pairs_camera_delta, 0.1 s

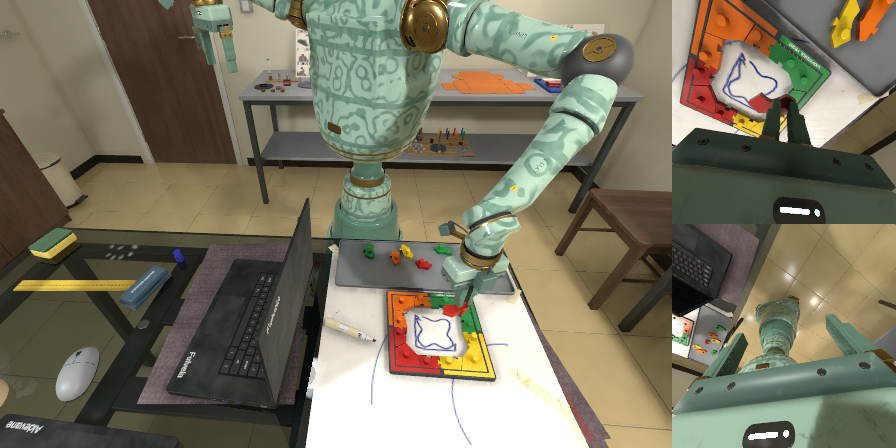R -285 -399 800, 2 78 63, -65 -46 60, 110. L 269 159 681, 3 78 63, 96 -19 19, 11. Base. Camera 1390, -3 -78 -63

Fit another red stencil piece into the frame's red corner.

R: position x=+0 y=+0 z=+0 | L: position x=-42 y=+34 z=-32 rotation rx=+0.1 ry=+16.2 rz=+13.4 grip=-4 | base forward=+0 left=+0 turn_left=+0.0
